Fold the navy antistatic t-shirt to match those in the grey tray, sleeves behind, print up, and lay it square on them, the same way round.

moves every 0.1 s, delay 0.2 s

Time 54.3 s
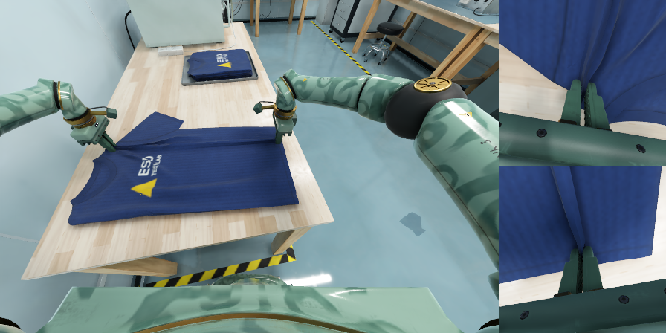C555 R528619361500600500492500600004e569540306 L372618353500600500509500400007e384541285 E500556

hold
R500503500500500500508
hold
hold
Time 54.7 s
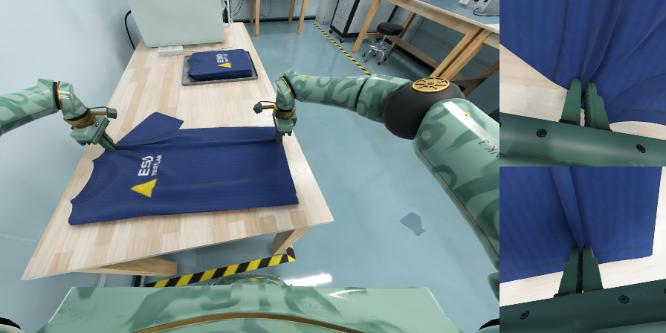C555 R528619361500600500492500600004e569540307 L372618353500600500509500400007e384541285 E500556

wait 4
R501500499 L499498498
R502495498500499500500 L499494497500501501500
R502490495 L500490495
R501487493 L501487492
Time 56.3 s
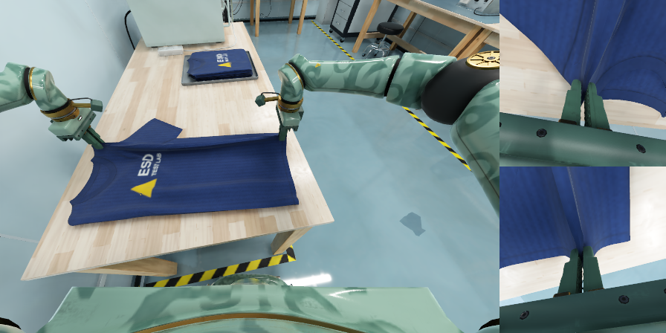C556 R529605353500600500491500600004e580529304 L372604345500600500508501400006e374532273 E500556

R502479486 L501479486
R502478483 L501478483
R501477482 L502477482
R502476483 L502477483
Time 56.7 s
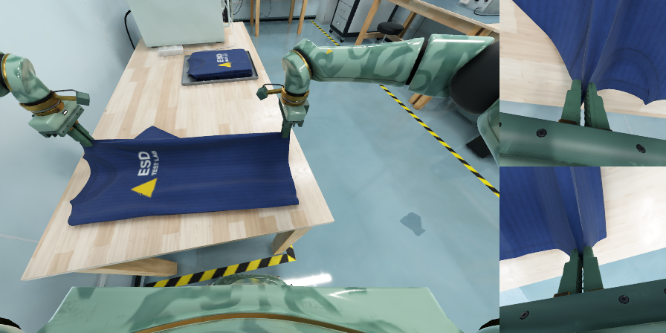C556 R530595347500600500491500600004e585523302 L372593338500600500508501400006e370529266 E500556

R502477483 L502477483
R502478482 L502477483
R502479482 L501479483
R502481482 L501481482
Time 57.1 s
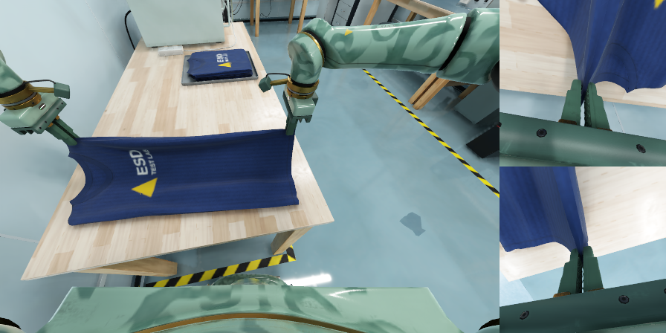C556 R530586340500600500491500600004e589516299 L373585332500600501508501400006e367526258 E500556

R502482483 L502482482
R502482483 L502482483
R502482483 L501482483
R502482482 L501482483
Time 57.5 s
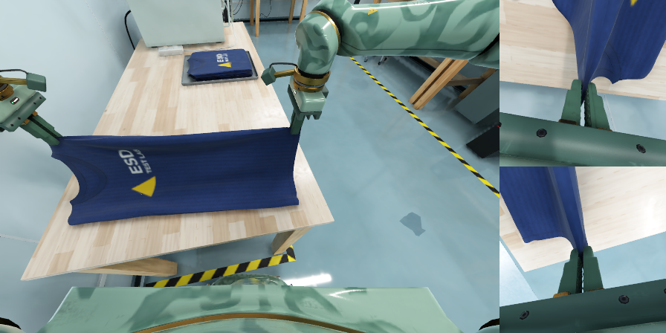C556 R531578333500600500491500600004e593511296 L374576324500600501508501400006e364526251 E500556

R502484483 L502484484
R502487484 L502486484
R502488485 L501487485
R501488485 L501488485
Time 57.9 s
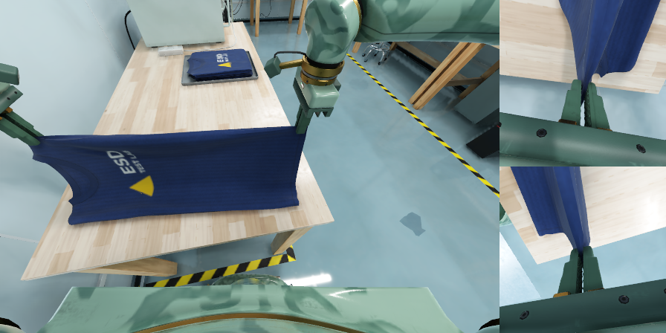C556 R532570326500600500491500600004e597507293 L374569317500600501508501400006e363527246 E500556

R501487485 L502488485
R502488485 L501488486
R502492491 L501492491
R501497497
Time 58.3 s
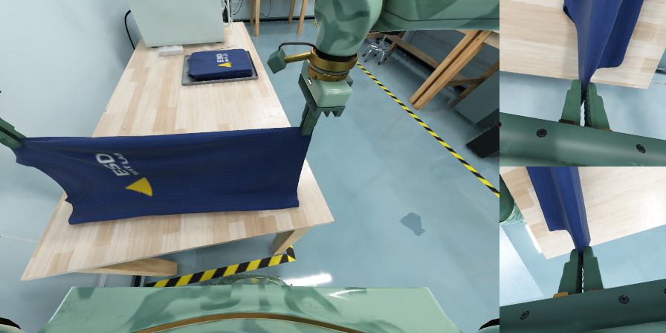C556 R532564318500600500491500600004e599505290 L375563310500600500508500400006e362528241 E500556

hold
hold
hold
hold
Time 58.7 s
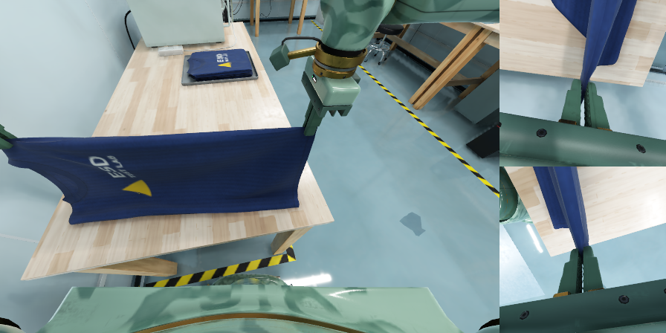C556 R532564318500600499491501600004e599504290 L375562309500600500508500400006e362528241 E500556

hold
hold
hold
hold
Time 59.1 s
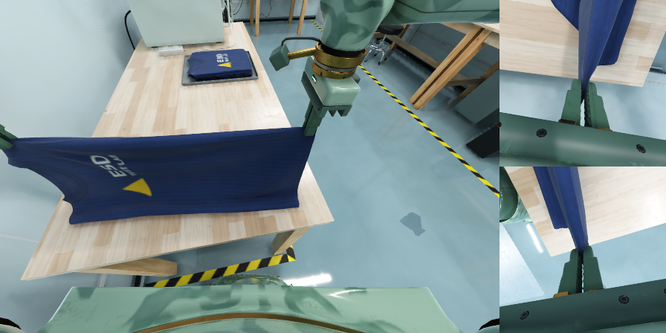C556 R532564318500600499491501600004e599504290 L375562309500600500508500400006e362528241 E500556

hold
hold
hold
hold
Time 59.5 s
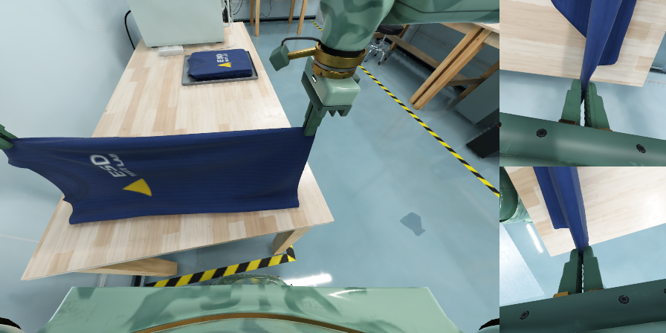C556 R532564318500600499491501600004e599504290 L375562309500600500508500400006e362528241 E500556

hold
hold
hold
hold
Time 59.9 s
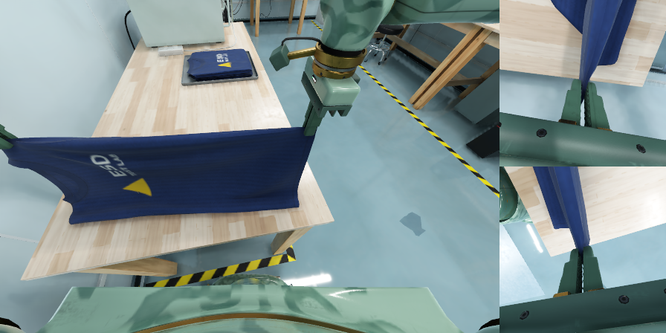C556 R532564318500600499491501600004e599504290 L375562309500600500508500400006e362528241 E500556

hold
hold
hold
hold
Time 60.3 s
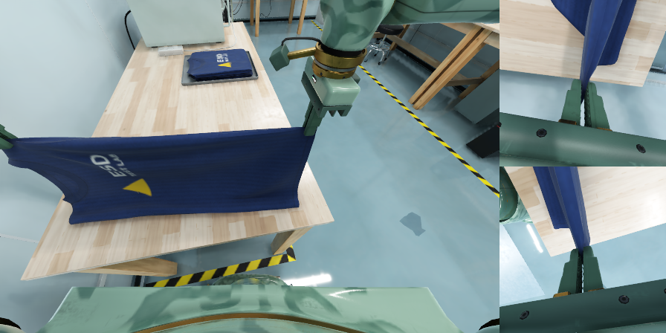C556 R532564318500600499491501600004e599504290 L375562309500600500508500400006e362528241 E500556

hold
hold
hold
R500499499 L500499498
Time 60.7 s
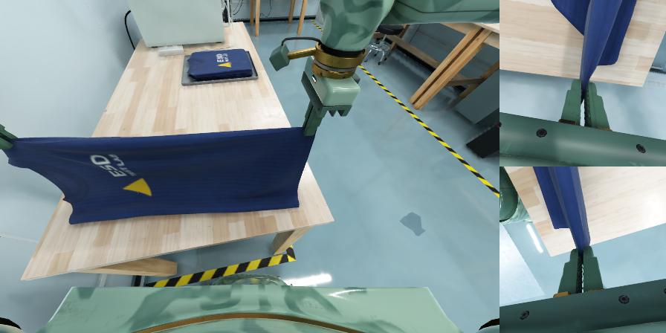C556 R532564318500600499491501600004e599504290 L375562309500600500508500400006e362528241 E500556

R500496495501500499500 L500496492
R501492490 L501492487
R501490487 L501490484
R501490487 L502491483499500500500
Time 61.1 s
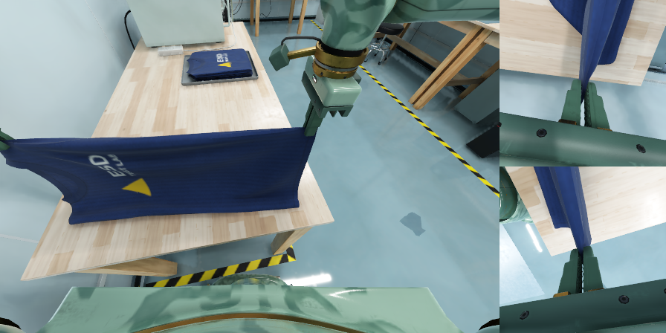C556 R532562316501600500491500600004e600503289 L375561306500600500508500400006e361530239 E500556

R502495486499500500500 L502495483
R502500484498500500500 L501499483498500500500
R502501483498500500500 L501501483498500500500
R502502484498500499500 L502502485498500500500
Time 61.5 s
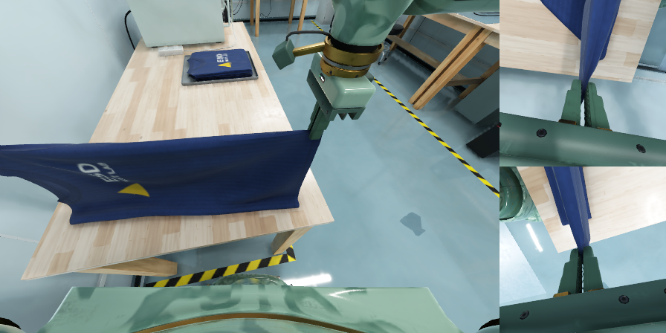C556 R533560310500600499492501600004e601502287 L376559299500600499508499400006e361532235 E500556

R501505491497500499500 L501505491497500500500
R500509499497500500500 L500509499496500500500
R500511503497500500500 L500511503496500500500
R500511504497500500500 L500511504497500499500
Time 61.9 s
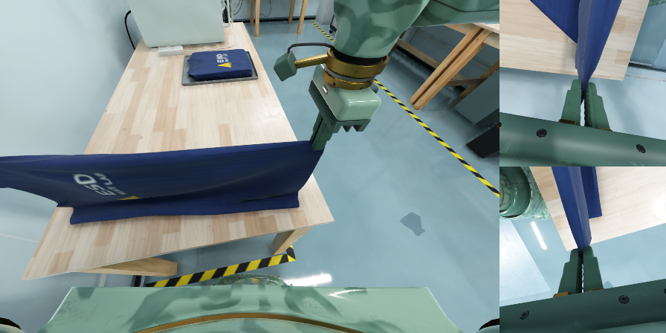C556 R533563306501600496492505600004e602504288 L376561295500600495508495400006e361534233 E500556

R499512507497500500500 L499513507497500499500
R499514512497500499500 L499515511497500500500
R499516515497500499500 L499515514497500500500
R499516515497500500500 L499515515497500500500
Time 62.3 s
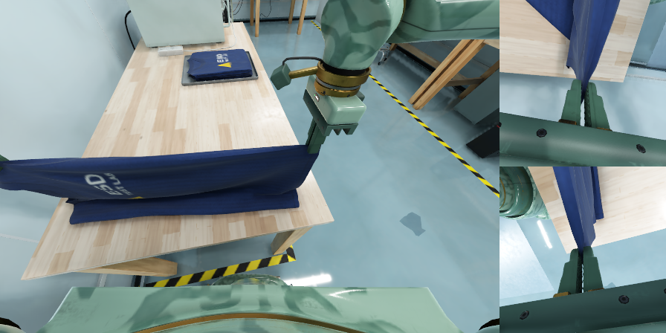C556 R533569310502599490492510599004e600507290 L376568299501599489508489401006e361532236 E500556

R499515514498500500500 L499515514498500500500
R499515514498500500500 L499515513498500500500
R499515514497500500500 L498515514498500500500
R499515515497500500500 L498516515498500500500
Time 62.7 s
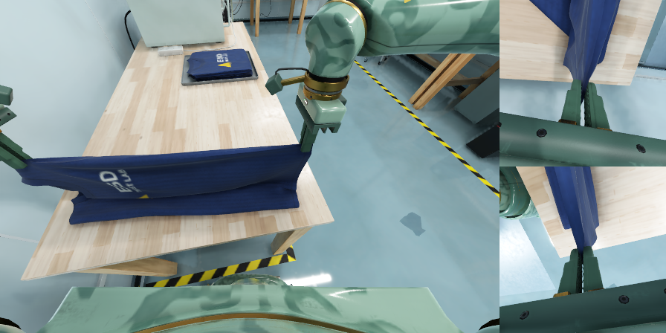C556 R532576317502599485492515599004e597511294 L375575306501599484508484402006e362530243 E500556

R498516516 L499517515498500500500
R498517517499500500500 L499517516498500500500
R498518517 L499518518
R499518518499500500500 L498518518499500500500e506496519
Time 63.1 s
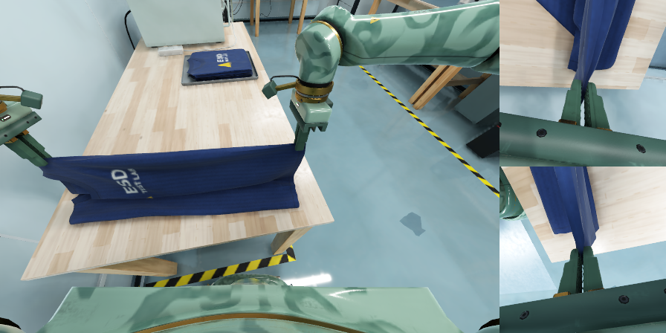C556 R532583323502598482491518598004e592515298 L375582312501598481509481402006e364528251 E500556

R499519518498500500500 L498518518
R498519518 L498518518499500500500
R498518518499500500500 L499519517
R498517518499500500500 L499517517499500499500
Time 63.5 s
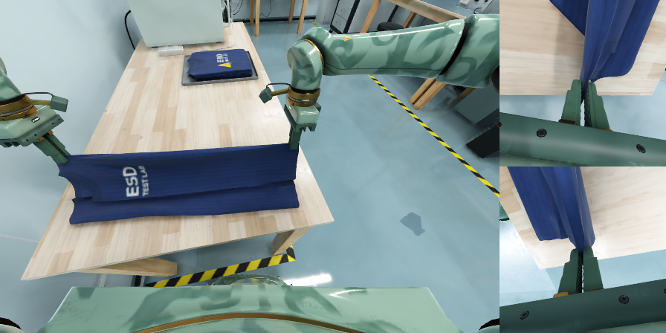C556 R531592331502598480492520598004e587521301 L374591320501598479509479403006e367527260 E500556

R499515516 L498515516
R499513514 L498513514
R499512513 L499512513
R499512514 L499512514
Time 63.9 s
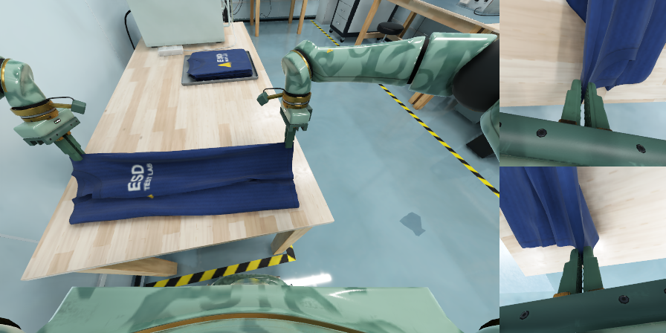C556 R530599338502598478491522597004e581525303 L373598328502597478508477403006e371529269 E500556

R498513514 L499513514
R499513514 L499513514
R499513514 L499512514
R499513514 L499512514
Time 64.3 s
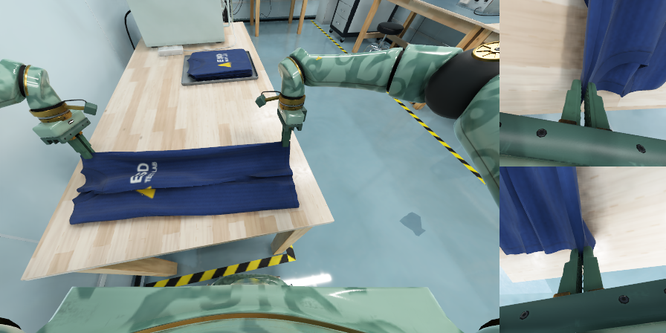C556 R530605345502598478491522597004e576530305 L373604334502597478509478403006e376532276 E500556

R499513515 L499513516
R498512517501500500500 L498513518501501501500
R498513519502500500500 L498513519502501501500
R498513519 L498512518502500500500
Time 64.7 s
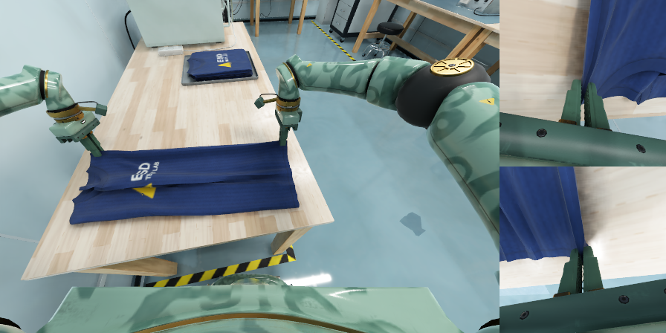C556 R529611353502598479491521597004e568535307 L372611342502598478508478403006e383537284 E500556

R499509514502500500500 L498509514502500500500
R499506510 L499506510
R500504509502500500500 L499504508502500501500
R499504508502500500500 L500504508
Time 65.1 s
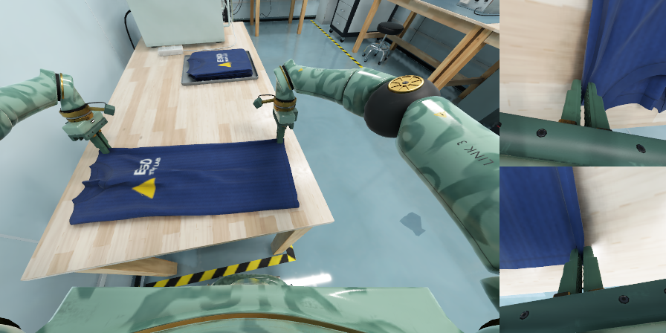C556 R529615359502598481491519598004e559541307 L372614348502598480508480402006e392542291 E500556

R499503505 L500502505
hold
hold
hold
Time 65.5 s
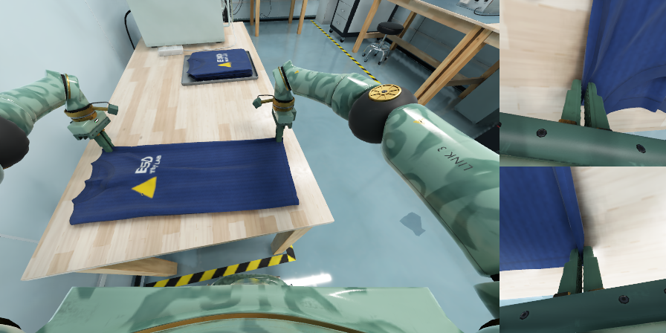C556 R528616361502598482491518598004e554543306 L372616350501598481508481402006e396545294 E500556

hold
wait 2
R501499500501500501500 L500499502502500500500
L499499505503500500500
R500500501 L499499505504500500500
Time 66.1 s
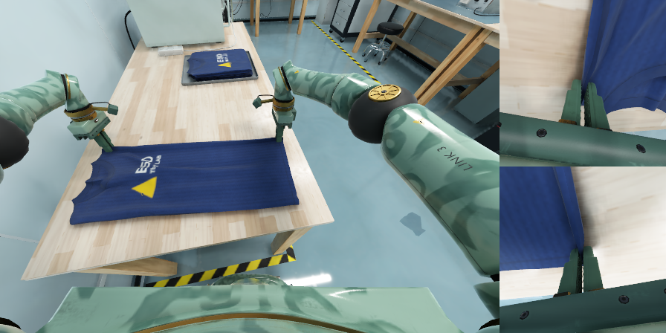C556 R528616361502598483491518598004e556543306 L372616350501598482508482402006e396544294 E500556

R500501501501501500500 L500500505504500500500
R500500500 L499500505504500500500
R500500501501500500500 L500500505504500500500
R500500501502500501500 L500499505504500501500
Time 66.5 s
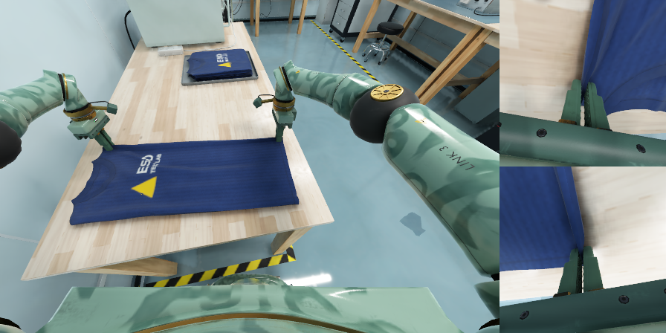C556 R529616362501599484492516598004e556543306 L371616353501599487508487401006e394544293 E500556

L499499504503500501500
L500499503502500500500
hold
L500500500
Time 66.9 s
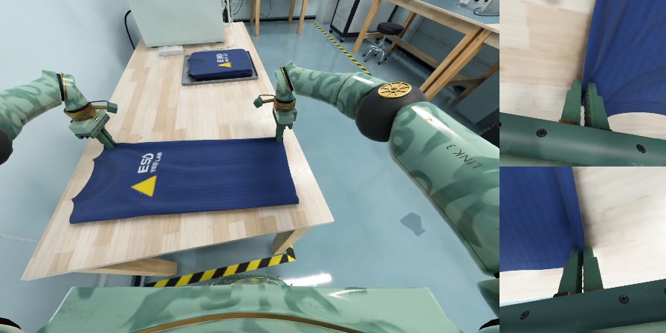C556 R529616362501599485492515599004e558542307 L371615355500600492508492401006e393543292 E500556

R500500500
hold
hold
R500499500500500500540 L500499500500500500540
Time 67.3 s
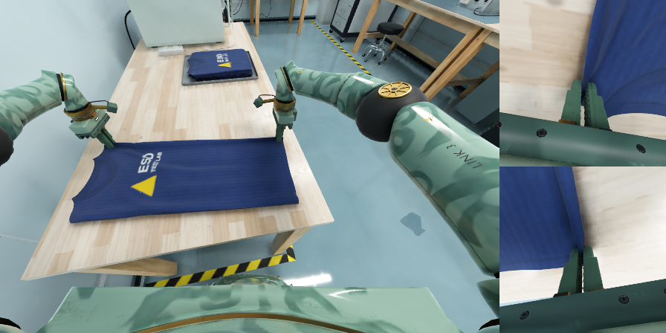C556 R528616362501599485492515599004e557542307 L371616355501600492508492401006e393543292 E500556

R500499500500500500540 L500498499500500500540
R500499500500500499540 L500498499500500500540
R500498499500500499516 L500498499500500500515
hold
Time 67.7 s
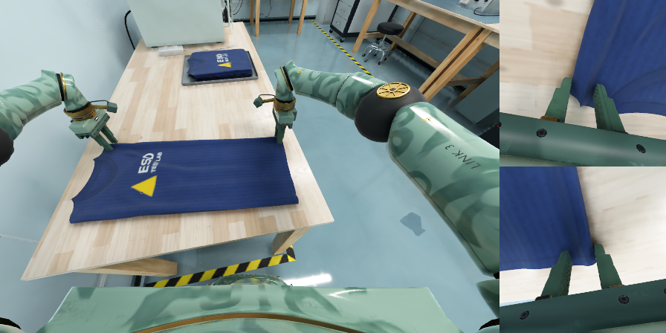C556 R529616362501599485492515599055e557542306 L371615355501600492508492401055e392543292 E500556

R500497500 L501498499
R500494501501500500500 L501494500
R500490501503500500500 L500490500501500500500
R500489501503500500500 L500488500502500501500
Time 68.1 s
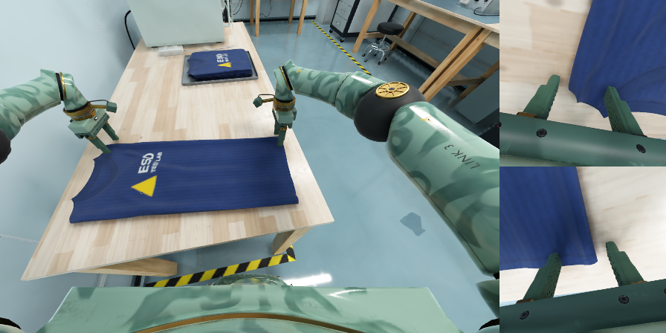C556 R528615362501599485492515599060e557541306 L371615354501600492508492401060e392542291 E500556

R500488501503500501500 L500488500502500501500
R500485500505500501500 L499485499503500500500
R501481499506500500500 L500481497503500500500
R501479497506500500500 L501479495503500500500
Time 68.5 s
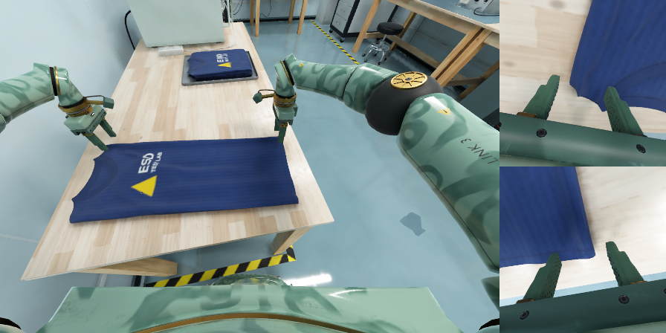C556 R528611363501600490492510599060e564536307 L371610355500600495508495400060e387538288 E500556

R500480496506500501500 L503481494503500500500
R499485493504500502500 L516486494502500499500
R498489490501501503500 L531490493501501498500
R498492488 L538492492500501497500
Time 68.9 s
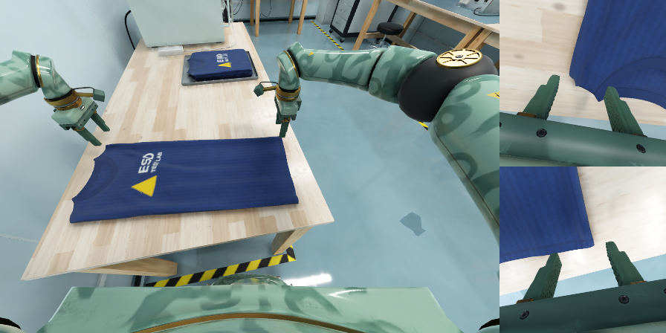C556 R528602362500600500492500600060e572529306 L372602353500600500508500400060e381533282 E500556

R497493487500501502500 L538492492500501497500
R497492488500501503500 L537492492500501497500
R498491488499501503500 L538492492500501496500
R498491488499501503500 L538493492499501496500
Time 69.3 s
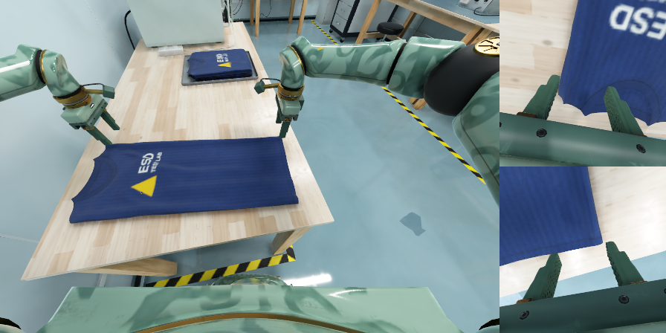C556 R527599357496600500493499600060e578527305 L389598350503600501507500400060e378531278 E500556

R497492487500501503500 L538493492499502497500
R497493487500501503500 L538492492500502497500
R498492488500502503500 L538492492500501497500
R497491488500501503500 L538493492500501497500
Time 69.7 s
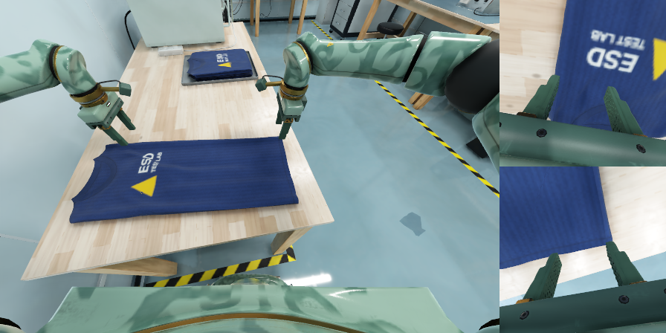C556 R526595351491600500495500600060e583525303 L407595346508600500504500400060e378530279 E500556

R497492488499501502500 L538493492500501497500
R497493488499501502500 L538493492500501497500e507495508
R497492488500501503500 L537492492500501497500
R498492487500501503500 L538492493500502497500
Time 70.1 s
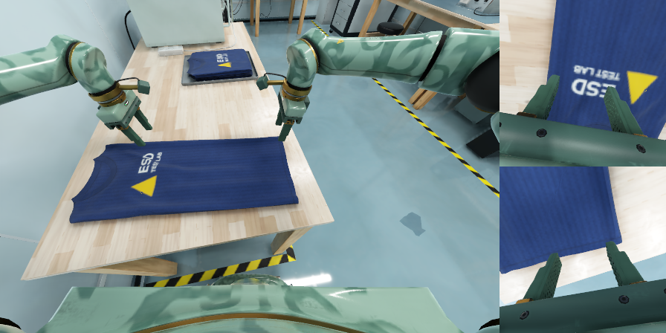C556 R524592346488599500497500600060e587524301 L422592343512599500503500400060e380529281 E500556

R498492487500501503500 L538492492500502496500
R497492488500501503500 L538492492500501496500
R497492488499502503500 L537493492500501497500
R497492488499502503500 L537493493500501497500
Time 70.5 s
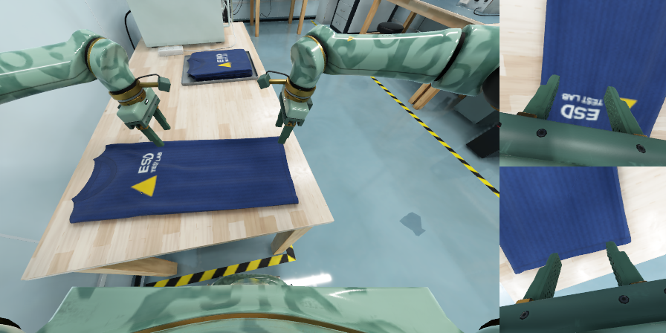C556 R523589341483599500499499600060e591523299 L439589340517599500501500400060e384528285 E500556

R497492489 L535493493500501497500
R499495493500500501500 L521495495
L507498497
hold
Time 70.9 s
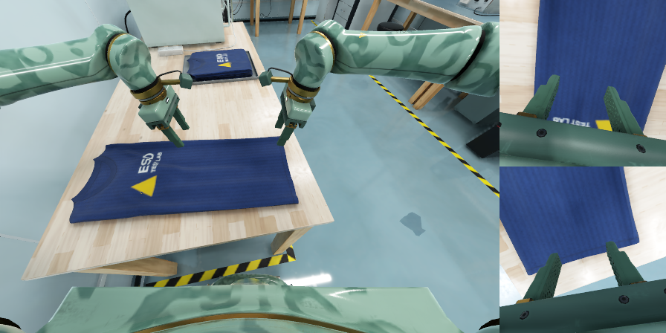C556 R522586336480598500501500600060e594522298 L454586337520598499499500400060e389528290 E500556

hold
hold
L500499500
B499499501
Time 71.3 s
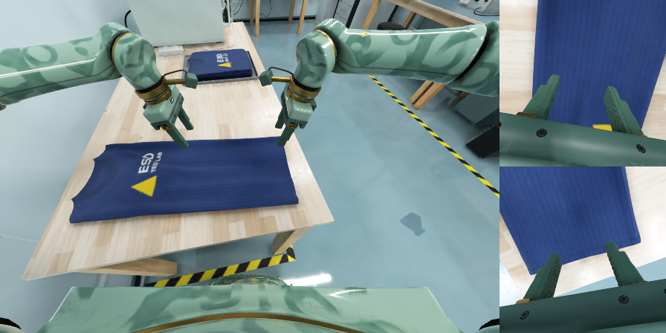C556 R522586336480598500501500600060e594522298 L455586337521598499500500400060e389528290 E500556

B497494505
B494487511
B490481517
B487475521
B484469526
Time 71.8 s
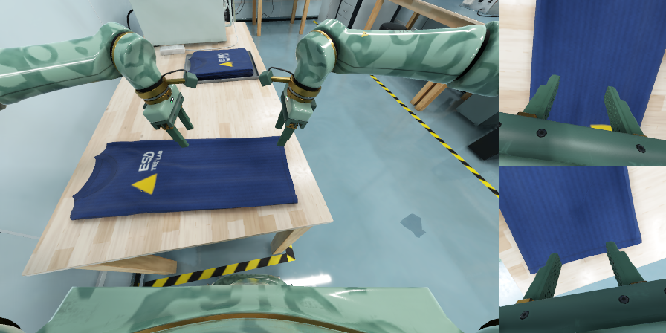C556 R522586336480598500501500600060e595522298 L455586337521598499499499400060e390528288 E500556

B482464531
B480460535
B478456538
B477453540
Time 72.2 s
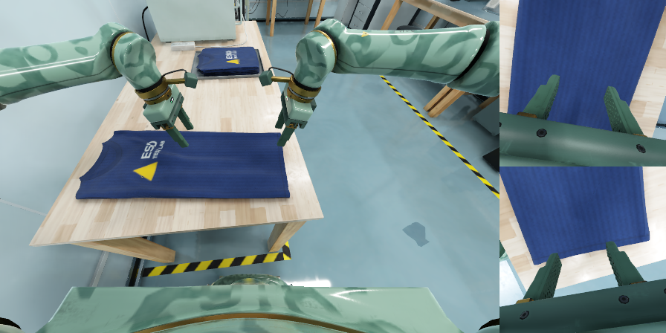C556 R522586336480598500501500600060e595522298 L455586337521598499499499400060e390528287 E500556

B476451542
B476450543
B476450542
B476450542
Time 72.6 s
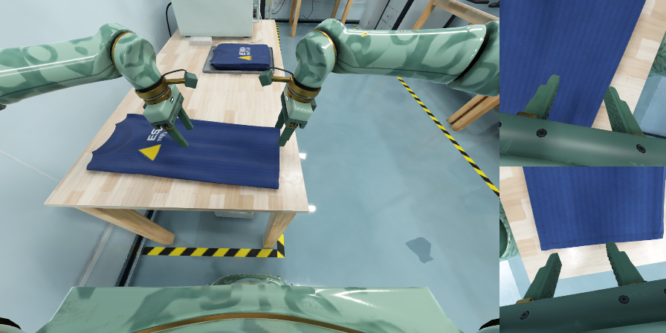C556 R522586336480598500501500600060e595522298 L455586337521598499499500400060e390528287 E500556

B477453540
B478456538
B480459536
B482464531
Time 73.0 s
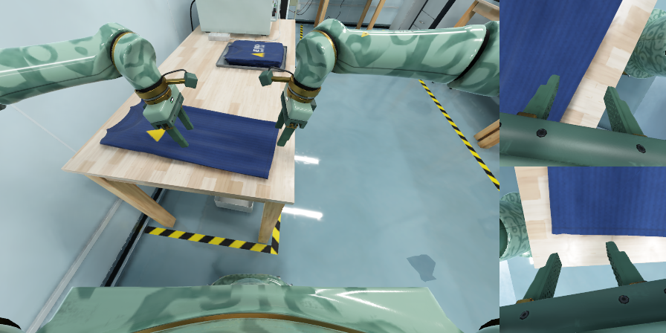C556 R522586336480598500501500600060e595522298 L455586337521598499499500400060e390528287 E500556

B484468527
B487474523
B490480518
B493486512
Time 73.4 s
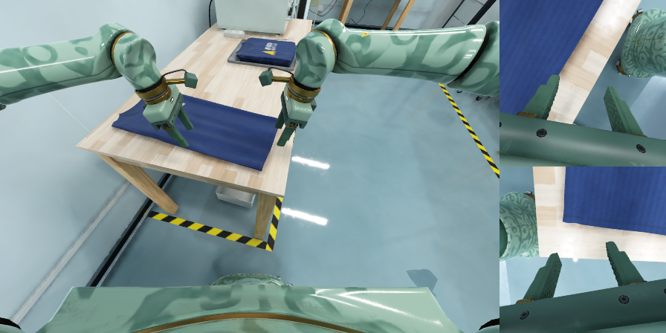C556 R522586336480598500501500600060e594522299 L455586337521598500500500400060e389528288 E500556

B496492506
B498496503
B500495505
B500489512
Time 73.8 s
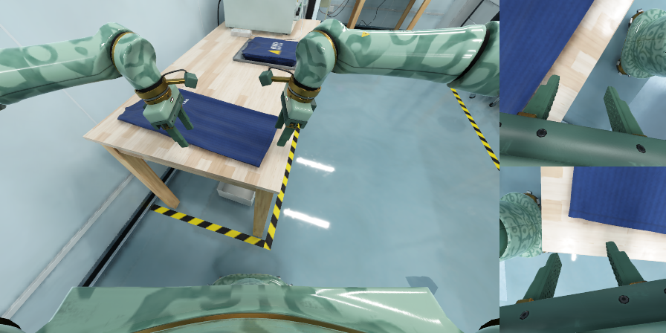C556 R522586336480598500501500600060e594522298 L455586337521598499500500400060e389528290 E500556

B500482518
B500475524
B501469531
B501463537
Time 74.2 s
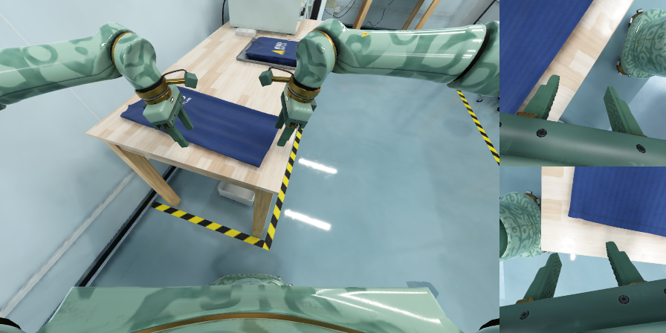C556 R522586336480598500501500600060e595522299 L455586337521598499499500400060e390528288 E500556

B502459541
B502454545
B502450550
B502445555
